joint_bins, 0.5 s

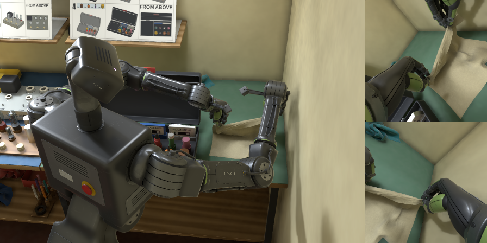R joints 57 24 -29 70 44 -75 -4, 659 -216 927, 3 1 -100, 93 37 3, 0, tips 15 45 122, 22 56 125, 5 55 124, -12 52 122, -28 54 109. L joints 84 5 -97 79 47 -73 82, 565 -64 887, 3 0 -100, -100 2 -3, 0, tips 16 -46 121, 22 -58 125, 4 -55 123, -13 -53 121, -28 -55 110. Torso joints 403. Base. Camera -544 -718 1953, 62 46 -63, 57 -82 -4

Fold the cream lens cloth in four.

106 142 132 157 128 128 136 0 128 128 128 128 128 128 128 128 128 128 128 128 128 128 128 125 129 127 131 125 129 129 0 128 128 128 128 128 128 128 128 128 128 128 128 128 128 128 128 128 128 128
